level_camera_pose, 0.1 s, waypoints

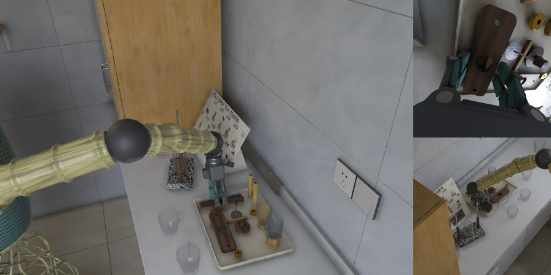R 8 957 1063, 8 94 -32, 24 -33 -91, 61. Camera 1775, -2 53 85, 100 4 0
R502739516508594468524467409061

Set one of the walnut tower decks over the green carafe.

R502741515507595469524468408061
